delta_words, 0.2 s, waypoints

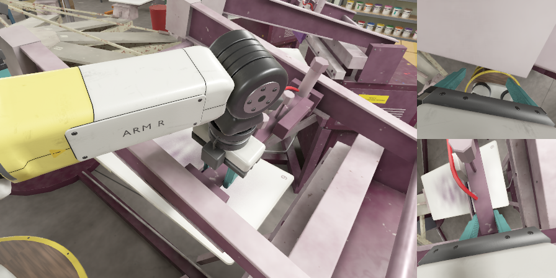R 32 378 343, -4 95 30, 76 23 -61, 40. L -465 319 513, 0 100 0, 83 0 -55, 110. Camera 1642, 2 65 76, 100 -3 0

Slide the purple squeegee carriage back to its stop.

R right 1 tipaway 0 open 34 L right 2 near 1 tipaway 0
